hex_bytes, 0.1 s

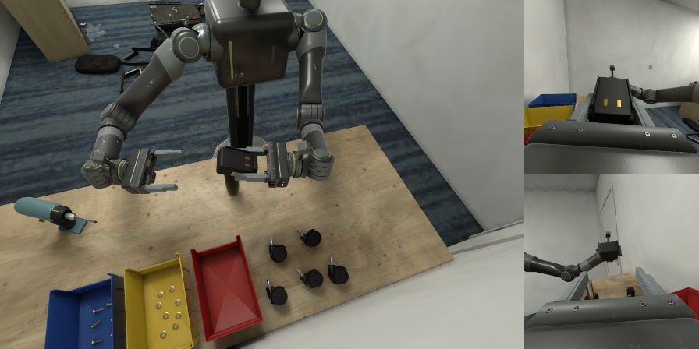R -189 538 305, 99 -17 -2, -1 3 -100, 86. L -24 508 311, -100 -3 -5, -5 0 100, 63. Camera 841, 6 87 49, 100 -6 0

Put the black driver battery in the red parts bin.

8437FD8738327E27EB36D80080080080080080084C
